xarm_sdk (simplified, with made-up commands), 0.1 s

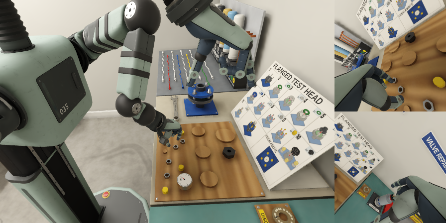R 509 -106 427, -1 0 -100, 100 0 -1, 61, tips 13 -11 103, 13 89 104, 5 37 62, -9 34 56. L 394 99 71, 0 1 -100, -67 -74 -1, 21, tips 13 -16 104, 13 -63 105, 5 -36 63, -8 -34 55. Base. Camera 464 -390 573, -14 79 -59, 99 13 -6
right.set_servo_cartesian([508.6, -106.2, 426.8, -179.6, 0.1, 90.3])
right.set_gripper_position(640)
right.move_thumb(12.7, -10.6, 103.2)
right.move_index(12.7, 88.9, 103.7)
right.move_middle(5.1, 36.6, 62.3)
right.move_ring(-8.6, 33.9, 55.6)
left.set_servo_cartesian([394.2, 99.1, 71.4, -179.5, 0.3, -41.9])
left.set_gripper_position(221)
left.move_thumb(12.7, -15.9, 104.4)
left.move_index(13.0, -62.6, 105.5)
left.move_middle(5.2, -36.5, 62.8)
left.move_ring(-8.3, -34.2, 55.1)
base.move(0.0, 0.0, 0.0)

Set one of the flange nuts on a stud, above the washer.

right.set_servo_cartesian([508.5, -106.7, 426.7, -179.6, 0.2, 90.3])
right.set_gripper_position(639)
right.move_thumb(12.7, -10.6, 103.3)
right.move_index(12.8, 88.0, 104.2)
right.move_middle(5.0, 36.7, 62.3)
right.move_ring(-8.3, 33.6, 55.9)
left.set_servo_cartesian([380.3, 67.0, 57.9, -179.7, -0.1, -42.4])
left.set_gripper_position(219)
left.move_thumb(12.6, -16.2, 104.4)
left.move_middle(4.3, -36.6, 62.5)
left.move_ring(-8.3, -34.2, 55.2)
base.move(0.1, 0.0, 0.0)
